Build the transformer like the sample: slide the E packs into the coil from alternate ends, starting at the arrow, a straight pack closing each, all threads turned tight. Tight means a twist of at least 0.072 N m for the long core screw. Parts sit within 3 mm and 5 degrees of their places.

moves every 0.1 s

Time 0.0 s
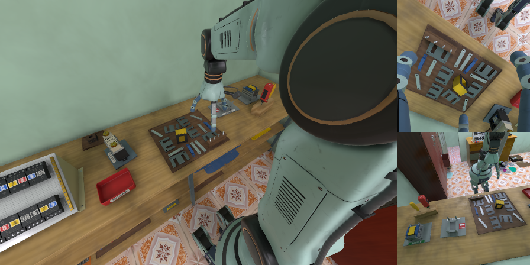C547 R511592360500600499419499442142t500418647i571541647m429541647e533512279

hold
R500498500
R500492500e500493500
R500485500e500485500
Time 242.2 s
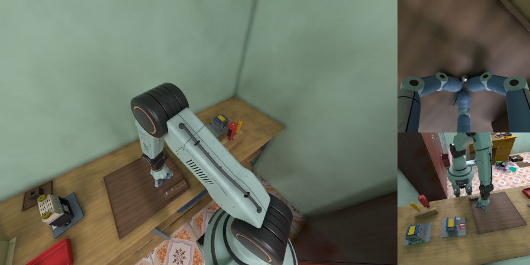C547 R447693335500600499568500427010t500488632i511507633m489507633e477551315

Rt500504500i495498500m504497500
Rt500504500i495497500m504497500
Rt500499500i496497500m505497500
Ri496497500
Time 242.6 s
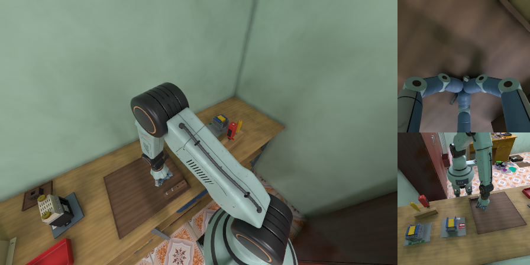C547 R447693335500600499568500427003t500489633i507504633m493505634e477551315

R500502500t500501499i499499499m501499499
Rt500505498i496498497m503498497
R500501500i495498496m504497496
Rt500505498
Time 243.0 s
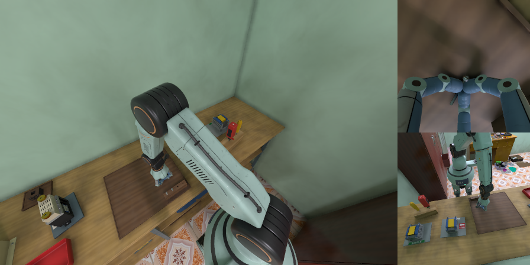C547 R447693335500600499568500427001t500490633i506504633m493505633e477551315

hold
hold
hold
hold
hold
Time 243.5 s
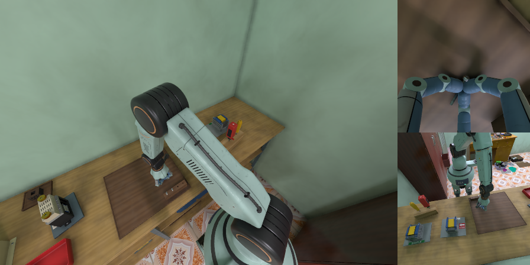C547 R447693335500600499568500427001t500490633i506504633m493505633e477551315

R500497499
R500493499
R500491500
R500491501
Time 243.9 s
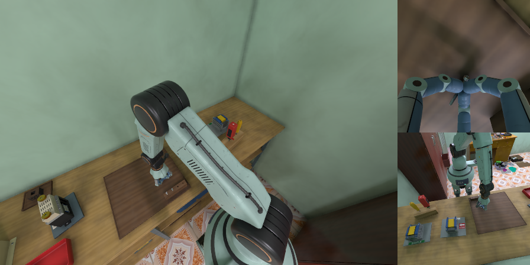C547 R448690334500600499568500427001t500490633i506504633m493505633e478549315

R500491501
R500491500
R500490500
R500491500
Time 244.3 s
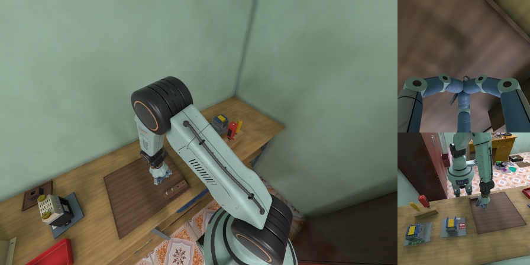C547 R448686335500600499568500427001t500490633i506504633m493505633e479546313

R500495500
hold
hold
R500488500
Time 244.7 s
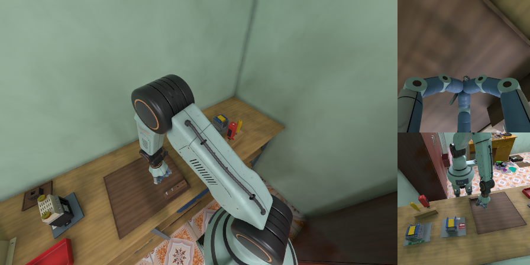C547 R448685334500600499568500427001t500490633i506504633m493505633e480546313

R500478501
R502479503502500498500
R505487507505499496500
R509490514510498492500
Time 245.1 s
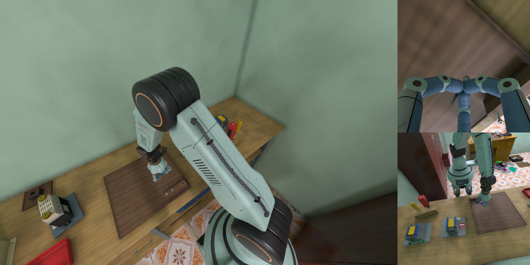C547 R449677336502600503569500427001t500490633i506504633m493505633e483540310

R513491520515498489500
R516491525518497487500
R517491527519497486500
R517491528520497485500
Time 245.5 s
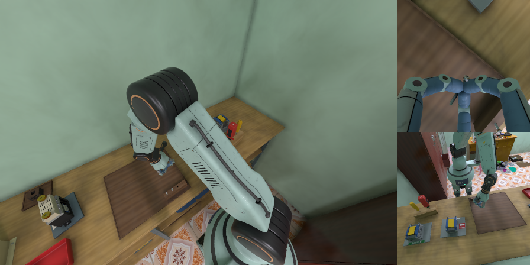C547 R456673347519595526572505431001t500490633i506504633m493505633e482540307

R517491528520497485500
R517491528520496485500
R518492528520497484500
R518492527519497484500
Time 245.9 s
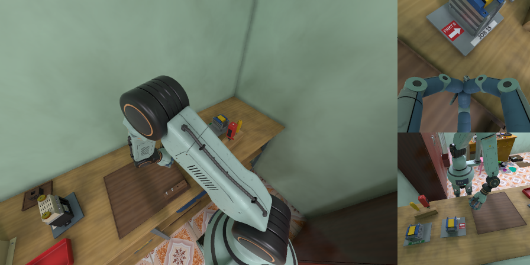C547 R464669360537577552577507436001t500490633i506504633m493505633e477545307

R518492527519497484500
R519492528519498484500
R519493528519498484500
R518493528519498484500
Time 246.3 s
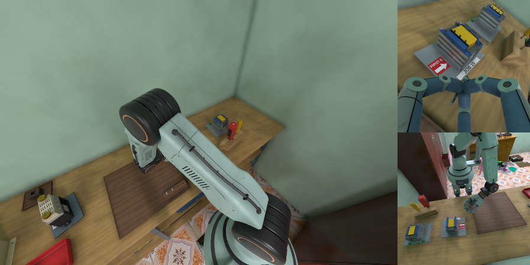C547 R472664372549550571580506441001t500490633i506504633m493505633e472554311

R519492528519498483500
R520493528519499483500
R519494527518499484500
R516495523515499486500
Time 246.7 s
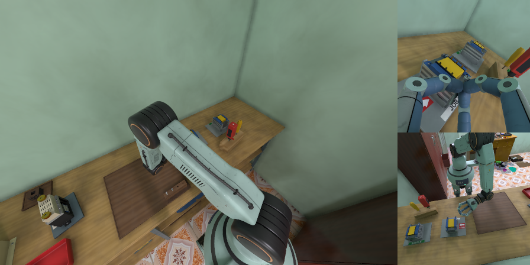C547 R480660385556517581582502443001t500490633i506504633m493505633e468568319

R513497518512499489500
R508502511508500493500
R504505505
R501504501
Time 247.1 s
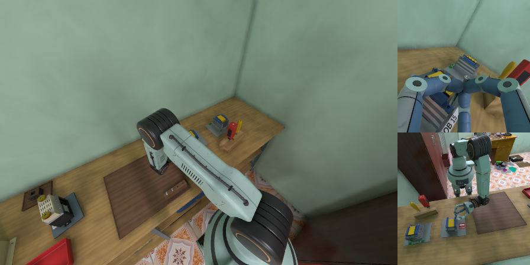C547 R484660390556501583583499444001t500490633i506504633m493505633e468577324

hold
hold
hold
R502502501500500502500
R503503501500500504500
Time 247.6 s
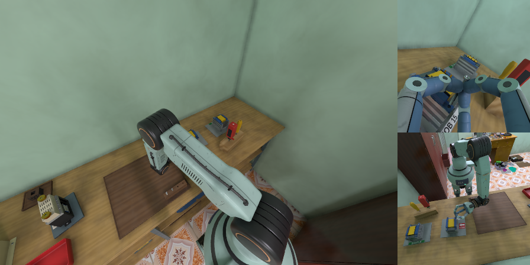C547 R484660391556501583583500444001t500490633i506504633m493505633e469577325

R504503501500500505500
R503503501500500504500
R502502501500500503500
R501501500500500501500
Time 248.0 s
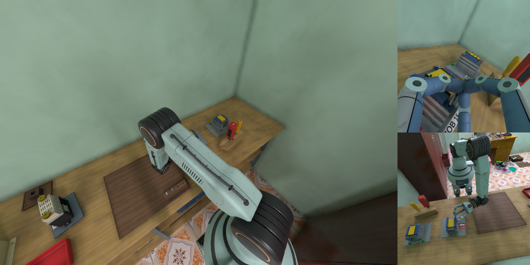C547 R485662391556504583583505444001t500490633i506504633m493505633e469576325

hold
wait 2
R500501501
R500503501
R500504500
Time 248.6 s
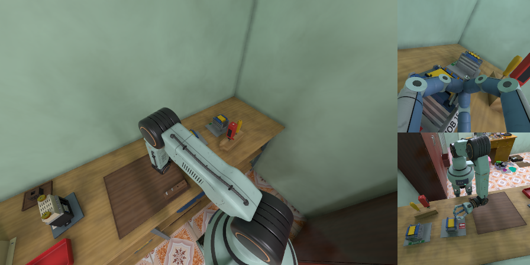C547 R485662391556504583583505444001t500490633i506504633m493505633e469577325

R500504500
R500504500
R500505500
R500505500
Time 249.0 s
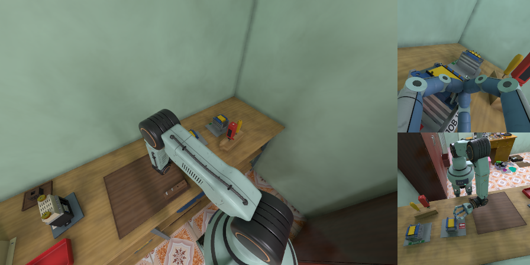C547 R485664391556504583583505444001t500490633i506504633m493505633e469578326

R500505500
R500505500
R500504500
R500503500
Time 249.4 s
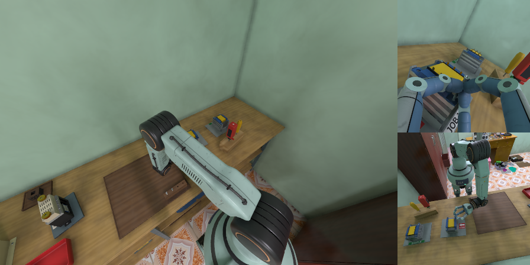C547 R485666391556504583583505444001t500490633i506504633m493505633e468580326

hold
hold
hold
R500499500t500503498i497498497m503497497
Rt500499499i501500498m500499498
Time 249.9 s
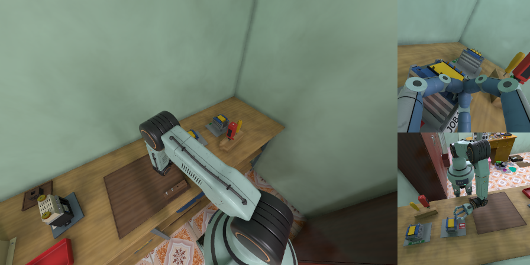C547 R486666391556504583583505444001t500491633i506504633m493505633e468580326

R499498501t500496500i505502499m496501499
Rt500495500i506503500m494502500
R500499500t500495501
Rt500498501m495502501
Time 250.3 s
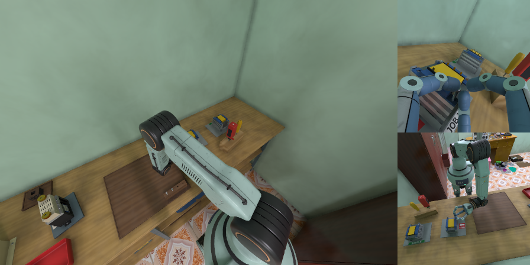C547 R485666391556504583583505444012t500485633i512507633m488507632e468580326

Rt500499500
Rm497500500
R499499499
R497498496
R494496492t500501500
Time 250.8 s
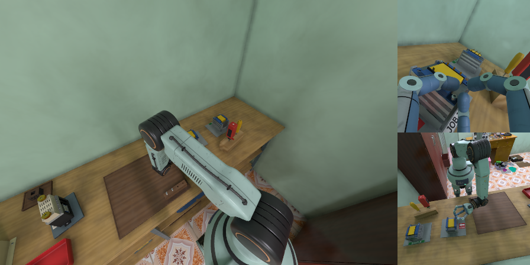C547 R485665390556504583583505444015t500485633i512507633m485508632e468579325

R492495489m501500500
R493495489m502500500
R495497492
hold
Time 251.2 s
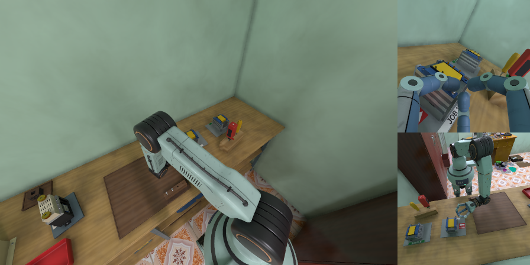C547 R482663386556504583583505444013t500486633i512507633m487508632e466577322

hold
R500500500
hold
hold
R500495500
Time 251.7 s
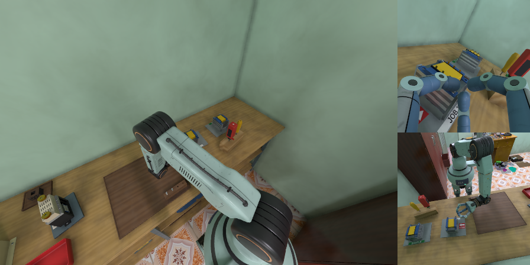C547 R482663386556504583583505444013t500486633i512507633m487508632e466577322

R500491500500500501500
R499492496500500504500
R498496491500501509500
R496499482499502518500
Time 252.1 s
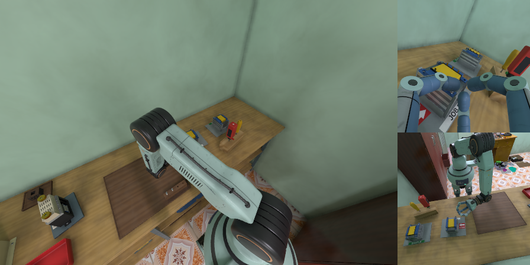C547 R481661383556510582581513443013t500486633i512507633m487508632e467573320

R493500474498504526500
R492500469498506531500
R493500468497508533500
R493501468497510533500
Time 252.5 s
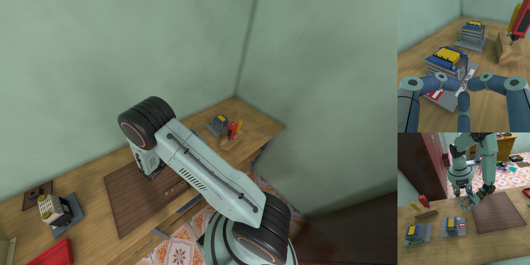C547 R478661370552538577562545436013t500486633i512507633m487508632e469558311

R492501468496512532500
R492501467495514532500
R492500468495516531500
R493501468494518529500
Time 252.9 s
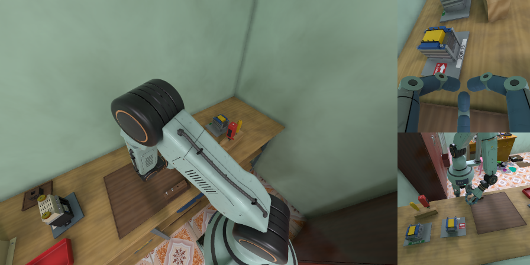C547 R475663355543564563520562424013t500486633i512507633m487508632e475544303

R493501468493519528500
R493501469493521527500
R493501469492523526500
R493502469490523524500
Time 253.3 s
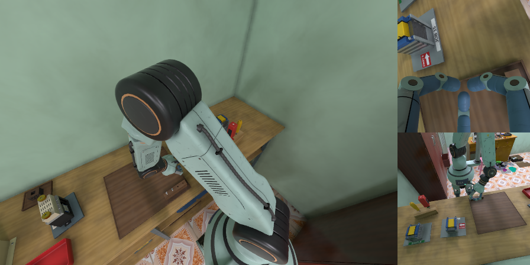C547 R471664340530584544472552419013t500486633i512507633m487508632e484534299

R493502469489524523500
R494502469488526521500
R494502469487526519500
R494503469486527518500
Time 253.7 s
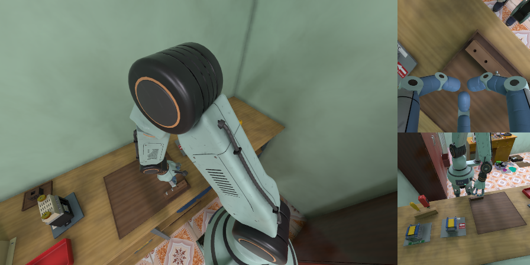C547 R468665326515597520431525432013t500486633i512507633m487508632e492527297

R494503469485527516500
R494502475487523512500
R496502481489517509500
R498502489493510505500
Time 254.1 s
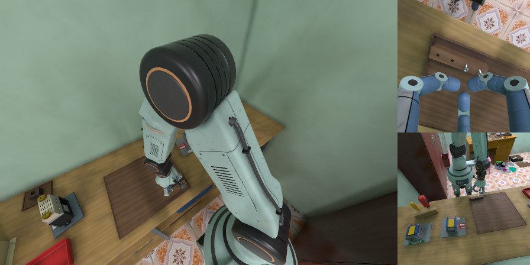C547 R465666315501600501411502455013t500486633i512507633m487508632e496525297

R500501495497504502500
hold
R500500500499500500500
hold
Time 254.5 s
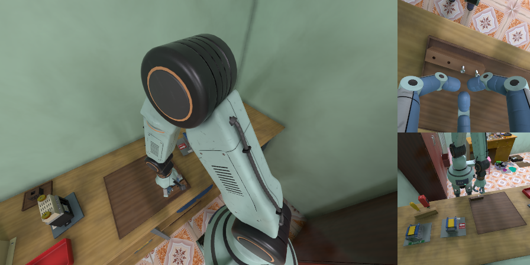C547 R465666315501600499410500456013t500486633i512507633m487508632e496525297

hold
Rt500499500i501500500
Rt500492506i507504506m493504506
Rt500474515i525514516m475514516
Rt500452516i544525516m456525516
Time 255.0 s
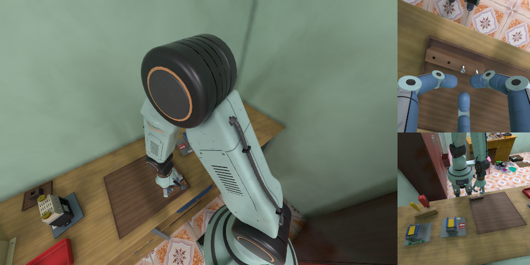C547 R465666315501600499410500456032t500476640i521512640m479512640e496525297

Rt500445507i545526508m455526508
Rt500460499i536521498m465520498
Rt500479496m481511496
hold
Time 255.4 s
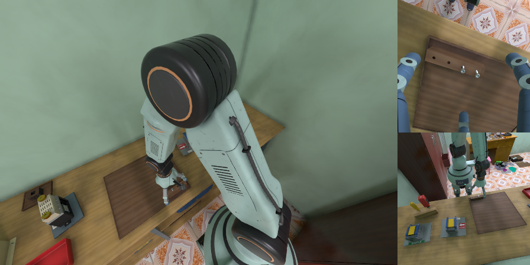C547 R465667315501600499410500456141t500421647i568539648m432539647e496525297

hold
Rt500499500
hold
Rt500508501i493496500m507496500
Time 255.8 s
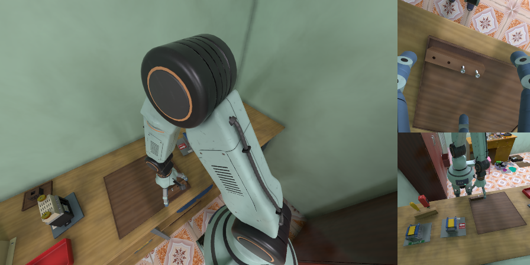C547 R465666315501600499410500456142t500418646i571541647m429541647e496525297

Rt500513500i489494500m510494500
Ri490494500m510494500
Rt500508499i491495499m509495499
Rt500506500i490494500m510495500
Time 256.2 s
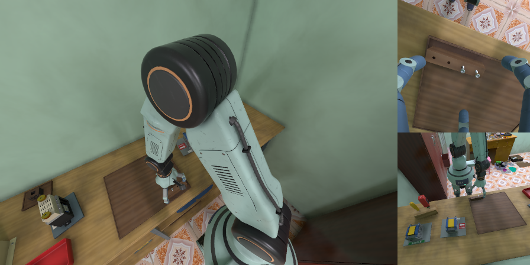C547 R465666315501600499410500456120t500432647i559534647m441534647e496525297

Rt500505500i490494500m510494500
Rt500505500i489494500m510494500
Rt500507500i490494500m510494500
Rt500508500i490494500m510494500
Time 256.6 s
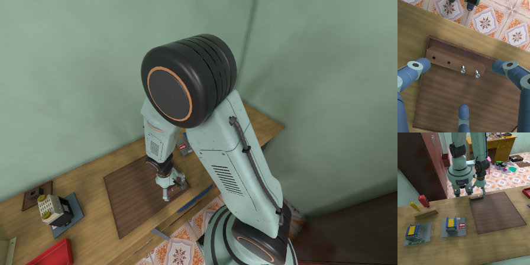C547 R465667315501600499410500456096t500439647i546526647m454527647e496525297

Rt500509500i490494500m510494500
Rt500509500i490494500m510494500
Rt500509500i490494500m510494500
Rt500508500i489494500m511494500
